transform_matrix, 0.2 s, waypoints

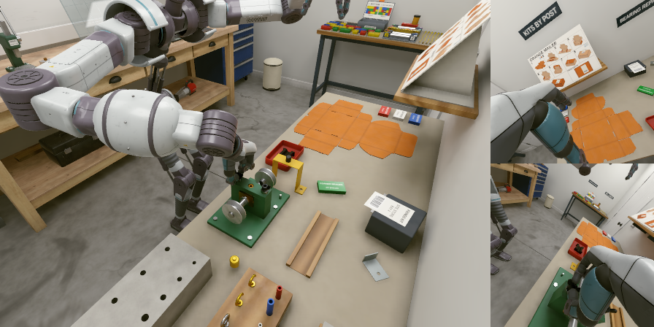R 609 -463 117, 0 0 -100, 15 99 0, 4, tips 25 40 133, 27 73 135, 9 56 78. L 659 164 462, 0 0 -100, -100 0 0, 119, tips 22 14 152, 30 -130 154, 6 -130 154. Base. Camera 875 -1007 656, -32 71 -63, 91 42 0
right matrix: -0.989 0.150 -0.003 0.609 0.150 0.989 0.001 -0.463 0.003 0.000 -1.000 0.117; gripper: 0.004; thumb: 0.025 0.040 0.133; index: 0.027 0.073 0.135; middle: 0.009 0.056 0.078
left matrix: 0.000 -1.000 0.000 0.659 -1.000 0.000 -0.005 0.164 0.005 0.000 -1.000 0.462; gripper: 0.119; thumb: 0.022 0.014 0.152; index: 0.030 -0.130 0.154; middle: 0.006 -0.130 0.154
base: 0.000 0.000 0.000

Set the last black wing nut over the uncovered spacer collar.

right matrix: -0.989 0.150 -0.003 0.609 0.150 0.989 0.000 -0.463 0.003 0.000 -1.000 0.117; gripper: 0.006; thumb: 0.025 0.038 0.133; index: 0.027 0.075 0.134
